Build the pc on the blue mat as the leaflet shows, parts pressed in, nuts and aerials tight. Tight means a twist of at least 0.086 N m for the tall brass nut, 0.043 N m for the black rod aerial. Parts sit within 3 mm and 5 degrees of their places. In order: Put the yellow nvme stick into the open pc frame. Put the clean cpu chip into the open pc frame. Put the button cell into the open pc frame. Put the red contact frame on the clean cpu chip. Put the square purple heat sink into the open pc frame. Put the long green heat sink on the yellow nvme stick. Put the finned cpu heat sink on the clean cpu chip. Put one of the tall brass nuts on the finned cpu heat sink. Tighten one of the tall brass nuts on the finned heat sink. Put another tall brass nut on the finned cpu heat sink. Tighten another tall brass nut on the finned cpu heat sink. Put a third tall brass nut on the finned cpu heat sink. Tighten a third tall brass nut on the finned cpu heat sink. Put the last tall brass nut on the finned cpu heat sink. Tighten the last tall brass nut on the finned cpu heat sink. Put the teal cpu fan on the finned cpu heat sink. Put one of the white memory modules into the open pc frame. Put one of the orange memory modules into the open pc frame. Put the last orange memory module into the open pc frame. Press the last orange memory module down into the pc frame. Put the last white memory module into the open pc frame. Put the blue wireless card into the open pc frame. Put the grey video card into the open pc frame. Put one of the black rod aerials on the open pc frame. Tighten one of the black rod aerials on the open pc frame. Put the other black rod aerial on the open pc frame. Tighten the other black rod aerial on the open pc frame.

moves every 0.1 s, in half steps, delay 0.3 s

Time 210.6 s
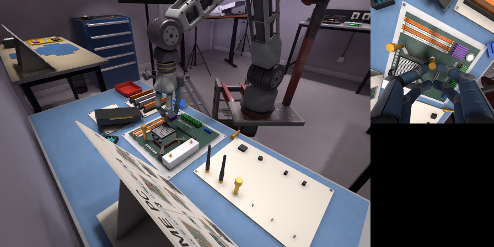C536 R485587385500600500536500593016t517484647i518516646m482508643r482492643e557486431

R501496498t501498500i500501500m500505501r500495501
R504472493m500503501r500497501
R512448484
R533452459500494500500
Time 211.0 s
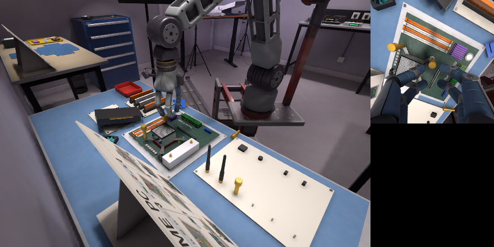C536 R485586385500600500536500593025t518479647i518521646m482518646r482481646e557486431

R556472431500488500500m500501500
R568490412500486500500
R573496408500486500500
R575500405500484500500
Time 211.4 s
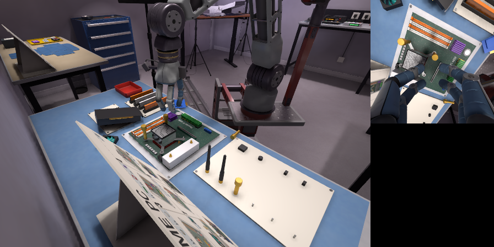C536 R488578381500600500534500594028t519478647i518522646m482521646r482478647e561484432

R575502405498484499500
R572502405498486499500
R572500405498486499500
R574500406501486498500
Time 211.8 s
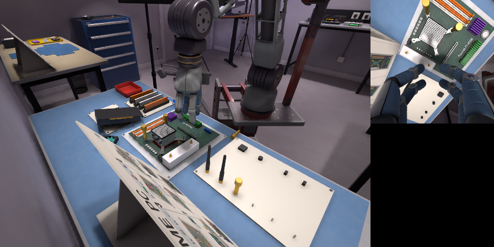C536 R504577361500600501524500597028t519478647i518522646m482522646r482478647e565485425

R574500406501488498500
R574502406498488499500
R571508412498490499500
R556532431
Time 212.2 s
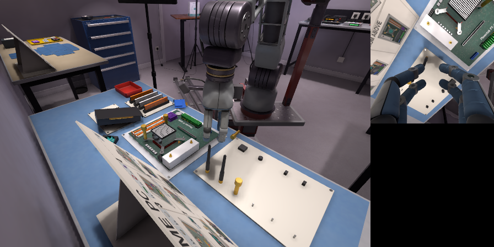C536 R519577341500600501513499599028t519478647i518522646m482522646r482478647e568487416

R536556454
R519560474
R509550489
R504528498
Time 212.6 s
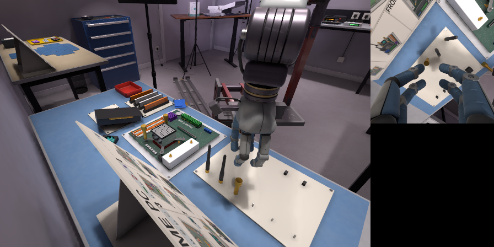C536 R534580322500600501506499600028t519478647i518522646m482522646r482478647e571492404

R500510500
R500500500
hold
hold
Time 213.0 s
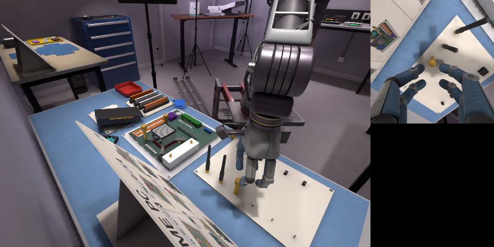C536 R536590319500600501506499600028t519478647i518522646m482522646r482478647e570495400

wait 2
R497512501
R495522501499498502500
R496526502
R499522502
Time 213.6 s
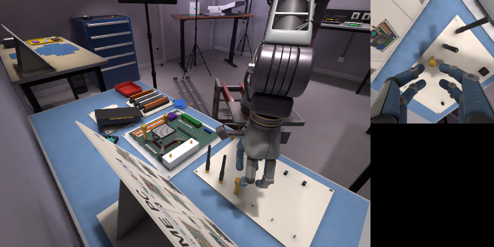C536 R536590319500600500506500600028t519478647i518522646m482522646r482478647e570495400

R500520500
R500516500
R500510500
hold
